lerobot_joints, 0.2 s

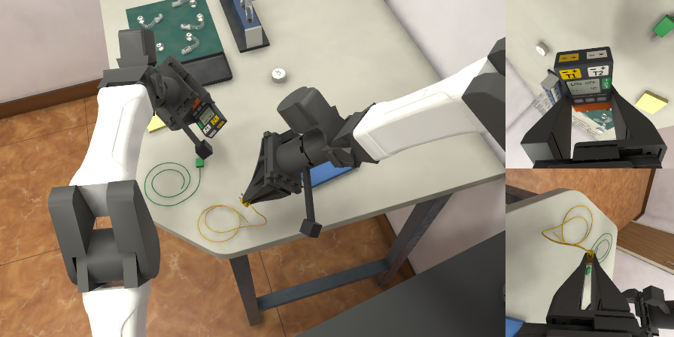R joints 29 24 121 -9 65 64, 401 10 89, 35 67 -65, 26 60 76, 7. L joints 20 63 38 40 74 39, 618 14 105, 46 -47 -76, -9 82 -56, 49. Camera 64 112 760, 50 -17 -85, -42 -91 -6
{"right_j1.pos": 28.7, "right_j2.pos": 23.7, "right_j3.pos": 121.4, "right_j4.pos": -8.9, "right_j5.pos": 65.0, "right_j6.pos": 63.6, "right_grip.pos": 9, "left_j1.pos": 20.4, "left_j2.pos": 63.3, "left_j3.pos": 38.4, "left_j4.pos": 40.3, "left_j5.pos": 73.8, "left_j6.pos": 39.3, "left_grip.pos": 66}

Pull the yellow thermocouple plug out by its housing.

{"right_j1.pos": 28.7, "right_j2.pos": 23.7, "right_j3.pos": 121.4, "right_j4.pos": -8.7, "right_j5.pos": 64.9, "right_j6.pos": 63.6, "right_grip.pos": 0, "left_j1.pos": 20.4, "left_j2.pos": 63.3, "left_j3.pos": 38.4, "left_j4.pos": 40.3, "left_j5.pos": 73.8, "left_j6.pos": 39.3, "left_grip.pos": 53}
